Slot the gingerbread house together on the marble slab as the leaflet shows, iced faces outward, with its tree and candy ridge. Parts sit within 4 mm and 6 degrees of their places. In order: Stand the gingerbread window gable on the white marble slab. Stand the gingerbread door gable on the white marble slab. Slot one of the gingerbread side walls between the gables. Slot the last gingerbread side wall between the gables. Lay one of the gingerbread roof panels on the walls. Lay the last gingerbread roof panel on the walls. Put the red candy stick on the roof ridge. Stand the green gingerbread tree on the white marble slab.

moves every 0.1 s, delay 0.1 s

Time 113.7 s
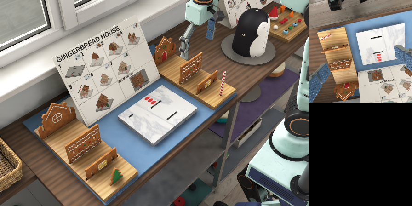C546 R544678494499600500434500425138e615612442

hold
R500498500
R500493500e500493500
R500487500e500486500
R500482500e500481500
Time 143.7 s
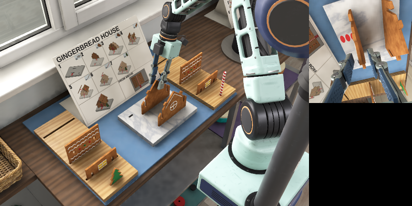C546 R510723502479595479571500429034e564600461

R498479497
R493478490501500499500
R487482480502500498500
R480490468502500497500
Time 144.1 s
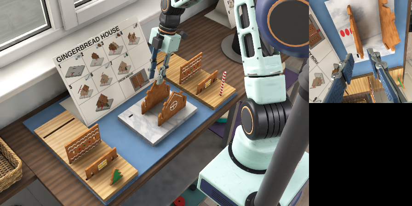C546 R508714499479596480570500429034e564596457

R475499460503500497500
R471507453504500496500
R468511448504500496500
R467512448504500496500
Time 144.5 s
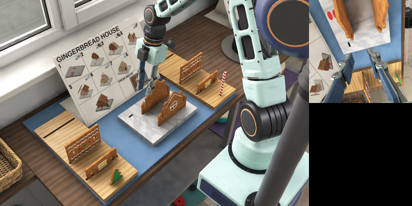C546 R497714480484598485570500429034e558590447

R467512448504499496500
R467512447504499496500
R468513447504500496500
R468513448504500496500
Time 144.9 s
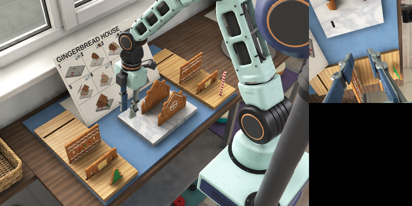C546 R482720458491599491571501429034e546588437

R468513448504500496500
R468513448504500496500
R470514451504500496500
R475514460503500497500
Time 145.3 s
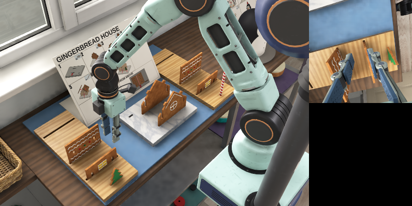C546 R468726435497600497571500429034e531591426

R481512470502500498500
R489510482
R494507490501500500500
R498504496
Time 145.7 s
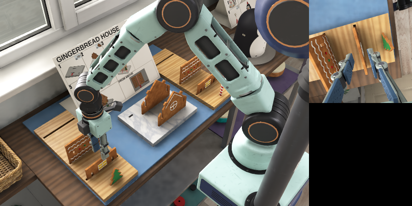C546 R461731424500600500571500429034e521596419

hold
hold
hold
R500503500
